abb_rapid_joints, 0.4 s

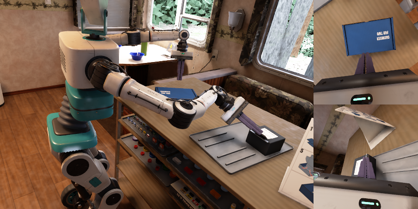R joints 69 46 -73 79 12 -84 147, 670 -500 109, 54 -71 -45, -64 0 -77, 0. L joints 97 6 -87 30 104 -96 -84, 613 85 142, -9 -23 -97, -94 35 0, 4. Torso joints 331. Base. Camera -179 -1020 628, 45 77 -45, 88 -46 11
T_ROB_R: MoveAbsJ [68.7,46.3,-72.6,78.9,12.5,-83.7,147.4], vmax, fine, tool0;
T_ROB_R: g_MoveTo 0.1;
T_ROB_L: MoveAbsJ [96.6,5.5,-86.9,30.4,104.2,-96.3,-83.6], vmax, fine, tool0;
T_ROB_L: g_MoveTo 4.0;
Set_torso [331.4];
Set_base [0.0,0.0,0.0];

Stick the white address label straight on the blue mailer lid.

T_ROB_R: MoveAbsJ [68.7,46.1,-72.6,78.5,12.4,-83.5,147.5], vmax, fine, tool0;
T_ROB_R: g_MoveTo 0.0;
T_ROB_L: MoveAbsJ [96.6,5.5,-86.9,30.3,104.2,-96.3,-83.6], vmax, fine, tool0;
T_ROB_L: g_MoveTo 7.0;
Set_base [0.1,0.0,0.0];
